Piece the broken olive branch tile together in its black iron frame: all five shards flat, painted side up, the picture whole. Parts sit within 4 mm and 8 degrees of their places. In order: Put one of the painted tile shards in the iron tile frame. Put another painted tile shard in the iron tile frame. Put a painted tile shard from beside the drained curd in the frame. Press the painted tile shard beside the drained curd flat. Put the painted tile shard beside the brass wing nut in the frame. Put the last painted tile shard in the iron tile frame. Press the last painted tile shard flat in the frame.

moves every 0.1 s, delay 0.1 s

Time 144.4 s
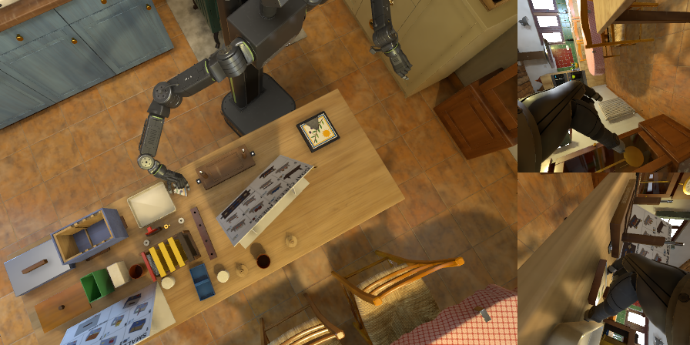C580 R411834288513565425599500517048t513498605i512581606m505536562r492534556l482533550e407786382 L665802420576564511486500599054t512507604i512415605m505464562r492466555l482467550e620768512

hold
Rt500502500i500498500
Rt500508500i500492500
Rt500511500i500489500
Rt500511500i500489500
Rt500510500i500489500
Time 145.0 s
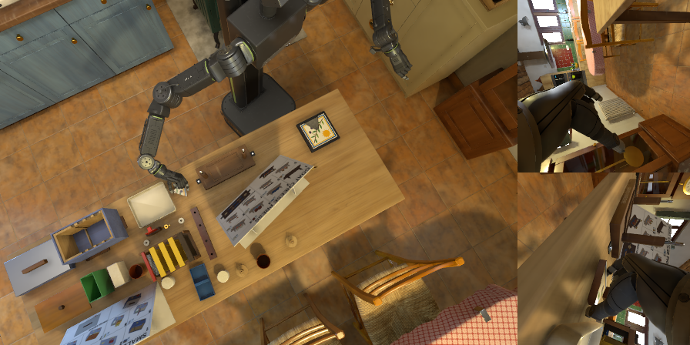C580 R411834288513565425599500517036t513506605i512573606m505536562r492534556l482533550e407786382 L665802420576564511486500599054t512507604i512415605m505464562r492466555l482467550e620768512

Rt500502500i500497500
Rt501510499i501489499m500500498r500500498l500500498
Rt501519498i502482498m500500497
R500497501t501521498i502480498r500500497
R500490502t501523497i502478497m500500497l501500498
R500480502500499500500m500500497r500500498
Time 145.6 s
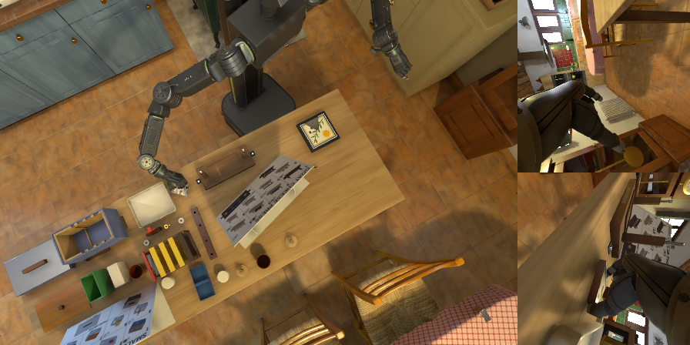C580 R411834288513565425599500517034t513507605i513571606m506536559r492534553l482533548e407786383 L665802420576564511486500599054t512507604i512415605m505464562r492466555l482467550e620768512

R501466502500498500500i502478496r500500498l500500498
R504453502500496500500m500500497r500500498l500500498
R508443503500495500500
R513436504499493500500m500500498r500500498l500500498
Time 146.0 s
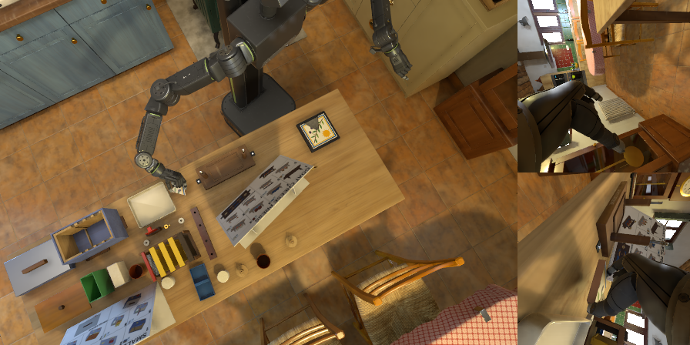C580 R412820289515565425598500520034t513507605i513570605m506536555r492534551l482533545e404781384 L665802420576564511486500599054t512507604i512415605m505464562r492466555l482467550e620768512

R518433506499492500500
R523432507499490499500m500501498r500501498l500501498e494474501
R528434509499489499500e494469500
R533436510498488499500e496473499
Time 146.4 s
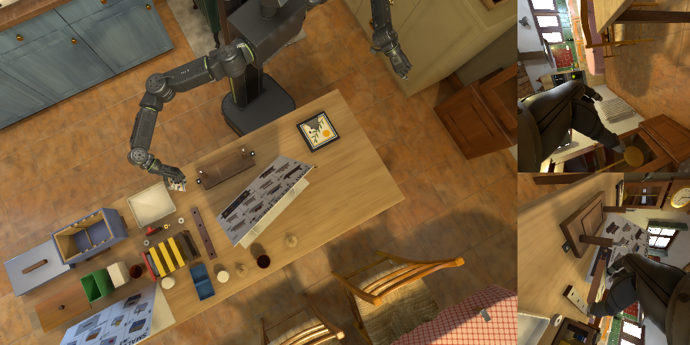C580 R418801290521564427596500528034t513507605i513570605m506537554r492534549l482534543e402772385 L665802420576564511486500599054t512507604i512415605m505464562r492466555l482467550e620768512

R538439511498487499500e498474498
R542443512497486498500r500501499l500501500e499476495
R546447514497484498500e500479494
R549452515497483498500e501484493
